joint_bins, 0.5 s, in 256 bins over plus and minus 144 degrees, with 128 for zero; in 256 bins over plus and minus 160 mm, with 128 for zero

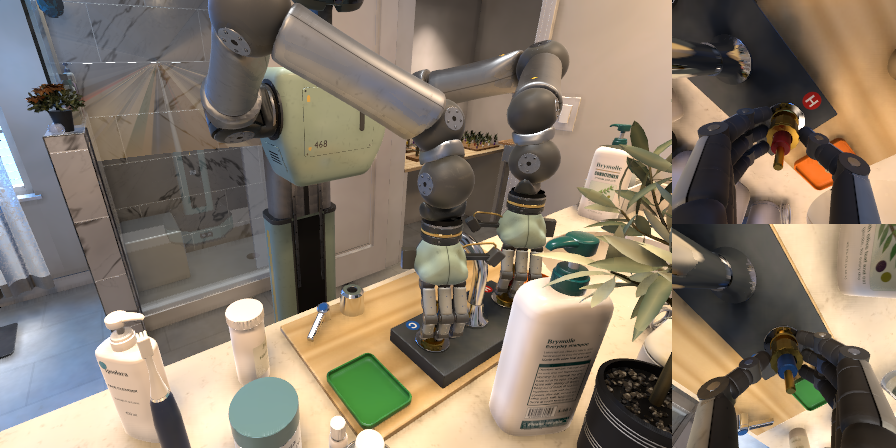R joints 120 13 -131 98 -55 20 -158, 556 -92 80, 7 -4 -100, 87 -49 8, 35, tips 0 -25 145, 23 23 147, 0 27 147, -23 24 146. L joints 107 26 -111 97 -71 11 116, 558 111 81, 5 -5 -100, -71 70 -7, 33, tips 0 26 145, 23 -22 146, 0 -25 147, -23 -24 146. Torso joints 757. Base. Camera 863 -468 467, -77 48 -41, 53 85 -1

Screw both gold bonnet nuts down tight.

125 128 132 124 121 129 155 30 128 144 120 128 120 125 128 118 126 128 120 125 131 127 123 127 133 133 98 29 128 111 121 128 137 125 128 137 126 128 136 125 127 128 128 128
